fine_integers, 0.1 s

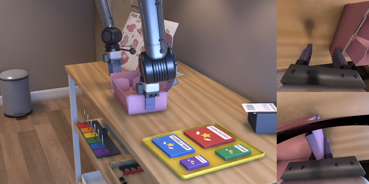R 195 96 29, 0 0 -100, -7 -100 0, 9. L 174 455 59, -1 -20 -98, -6 -98 20, 59. Base. Camera -397 -1339 645, 34 88 -34, 93 -36 -1
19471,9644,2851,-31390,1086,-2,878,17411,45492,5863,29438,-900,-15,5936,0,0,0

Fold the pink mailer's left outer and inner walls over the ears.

19360,9272,2052,-31391,1001,0,604,17222,44004,3835,28472,-988,-112,5987,2,17,2
